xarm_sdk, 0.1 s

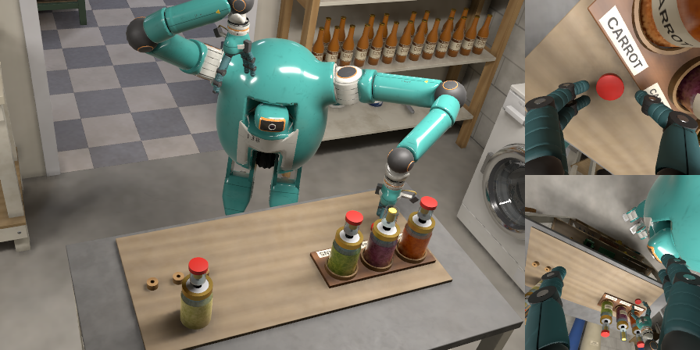R 284 -114 396, 0 0 -100, -85 53 0, 126, tips 0 -75 146, 12 74 147, -12 74 147. L 406 381 54, 0 0 -100, 98 -20 0, 62, tips 0 40 146, 12 -39 146, -12 -39 146. Base. Camera 1769 36 1259, -78 -2 -63, -11 99 10
right.set_servo_cartesian([283.6, -113.7, 396.1, -179.9, 0.0, -122.0])
right.set_gripper_position(850)
right.move_thumb(0.0, -74.9, 145.6)
right.move_index(11.5, 73.6, 146.7)
right.move_middle(-11.5, 73.6, 146.7)
left.set_servo_cartesian([406.4, 381.0, 53.5, -179.8, 0.1, 78.7])
left.set_gripper_position(420)
left.move_thumb(0.0, 40.3, 145.5)
left.move_index(11.5, -39.3, 146.3)
left.move_middle(-11.5, -39.1, 146.3)
base.move(0.0, 0.0, 0.0)

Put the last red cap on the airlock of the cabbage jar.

right.set_servo_cartesian([283.7, -113.7, 395.9, -180.0, 0.0, -122.0])
left.set_servo_cartesian([406.2, 380.7, 52.7, -179.9, 0.2, 78.6])
left.set_gripper_position(412)
left.move_thumb(0.0, 38.4, 145.5)
left.move_index(11.5, -37.4, 146.3)
left.move_middle(-11.5, -37.3, 146.3)
base.move(0.2, -0.2, 0.0)
